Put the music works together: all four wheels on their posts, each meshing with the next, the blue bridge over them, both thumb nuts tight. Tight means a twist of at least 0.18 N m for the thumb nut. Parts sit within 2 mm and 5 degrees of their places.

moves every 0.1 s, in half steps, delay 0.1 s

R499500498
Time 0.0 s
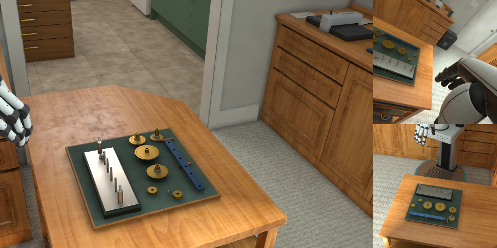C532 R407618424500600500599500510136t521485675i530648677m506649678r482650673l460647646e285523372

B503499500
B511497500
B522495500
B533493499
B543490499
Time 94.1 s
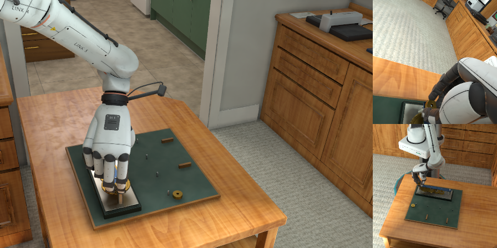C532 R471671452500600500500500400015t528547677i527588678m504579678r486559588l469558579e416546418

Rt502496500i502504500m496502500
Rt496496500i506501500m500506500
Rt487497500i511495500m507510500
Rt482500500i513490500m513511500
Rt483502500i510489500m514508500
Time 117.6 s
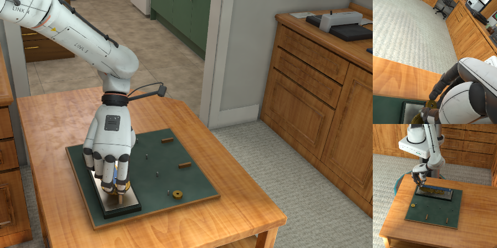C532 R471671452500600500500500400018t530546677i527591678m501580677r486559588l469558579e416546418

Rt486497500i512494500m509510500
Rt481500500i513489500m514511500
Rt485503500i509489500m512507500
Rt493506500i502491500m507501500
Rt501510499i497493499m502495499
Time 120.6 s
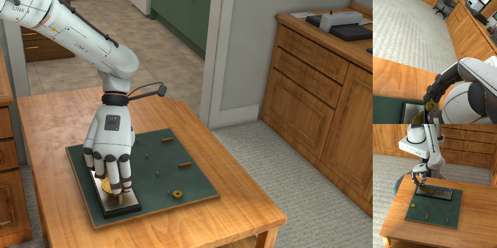C532 R471671452500600500500500400015t513548677i538579678m515589678r486559588l469558579e416546418

Rt511509497i494500498m493491498
R499500498t510510497i493499498m494490498
Rt509510497i493498498m495490498
Rt507511498i494497499m497491499
Rt505501500i496501500m497497500
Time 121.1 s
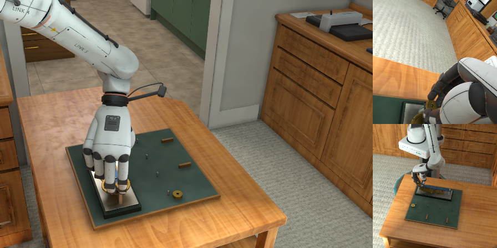C532 R471671452500600500500500400016t525547677i529587678m505580677r486559588l469558579e416546418

Rt504499500i499503500m496500501
Rt503496499i501504499m496502500
Rt500496500i503503500m497504500
Rt492496500i508499500m503508500
Rt485498500i512493500m510511500
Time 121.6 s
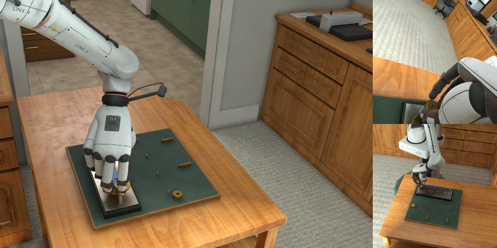C532 R471671452500600500500500400022t530544677i529592678m500582678r486559588l469558579e416546418

Rt481501500i513488500m514510500
Rt487504500i508489500m512505500
Rt495507499i501491499m507499499
Rt502511499i496493499m502494499
Rt505511499i494494499m499492499
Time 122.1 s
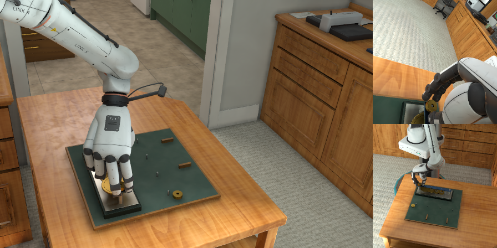C532 R471671452500600500500500400016t510547676i542578678m516591677r486559588l469558579e416546418

Rt506508499i496498499m498493499
Rt507507498i497499499
Rt508507498i497500499m496493498
Rt509507498i495501499m495492498
Rt510508498i494501499m494491498
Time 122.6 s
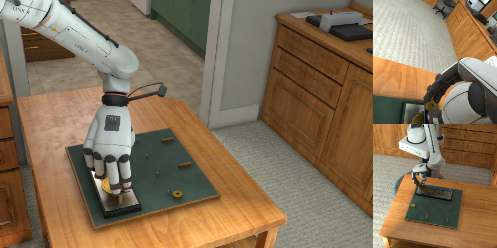C532 R471671452500600500500500400014t514548677i538579678m514588678r486559588l469558579e416546418

Rt511509498i493501499m494491499
Rt510510497i493500498m494490498
Rt509511497i493499498m496490498
Rt507511497m498490498
Rt505501500i498502500m497497500
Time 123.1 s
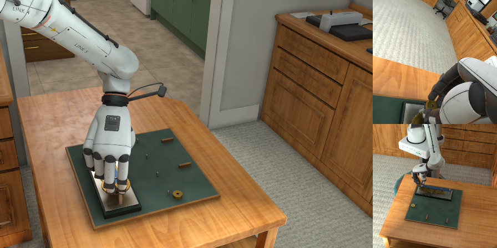C532 R471671452500600500500500400016t526547677i528587678m505581678r486559588l469558579e416546418

Rt504497500i500505500m496500500
Ri502505500m496502499
Rt496496499i506501500m500505499
Rt487497500i511495500m507509500
Rt481500500i513489500m513511500
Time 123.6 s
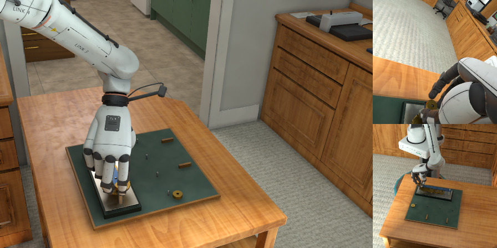C532 R471671452500600500500500400023t528543677i531592678m501583677r486559588l469558579e416546418

Rt483502500i510489500m514508500
Rt492506500i504491500m509502500
Rt500509499i498493499m503496499
Rt504512499i495493499m499492499
Rt506509499i495496499m498492499
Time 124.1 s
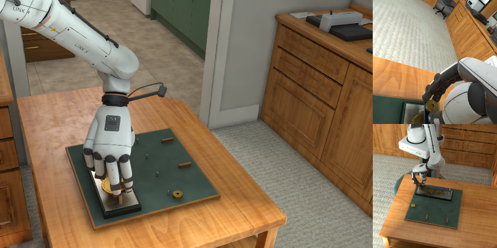C532 R471671452500600500500500400014t510548677i541577677m516590677r486559588l469558579e416546418

Rt506508499i496498500
Rt507507498i496500499m498493498
Rt509507498i496501499m496493498
Rt511507498i495501499m494491498
Rt512508498i494501499m493490498
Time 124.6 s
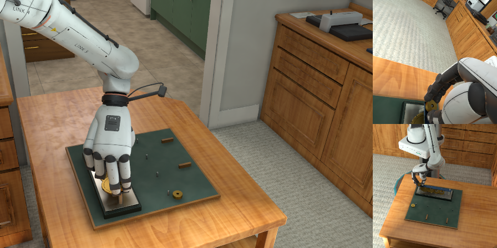C532 R471671452500600500500500400016t514547677i537580678m514588678r486559588l469558579e416546418

Rt511509497i493500498m494489498
Rt510511497i493500498m495489498
Rt508511497i494498498m497490497
Rt504509498m498493498
Rt503504499i499500500m498496499
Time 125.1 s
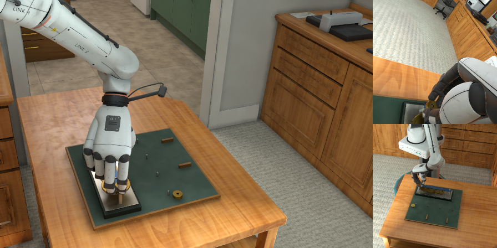C532 R471671452500600500500500400016t526547677i527587678m504581678r486559588l469558579e416546418

Rt504498499i501504500m496499499
Rt505496499i501505500m497500499
Rt501496500i502503500m498502500
Rt496496500i505500500m501505500
Rt492498500i507498500m504507500
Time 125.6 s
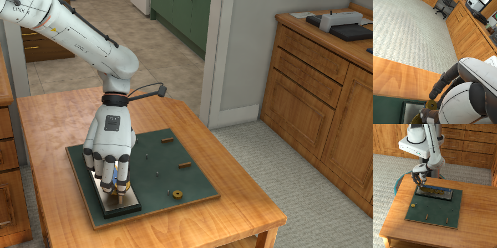C532 R471671452500600500500500400022t530544676i528592678m500581678r486559588l469558579e416546418

Rt492499500i507497500m505506500
Rt501500500i499501500m499499500
Rt499499500i499502500m503504500r500500503l500499502
Rt499498500m505506500r500498505
Rt497500500i501499500m506505500l500500502
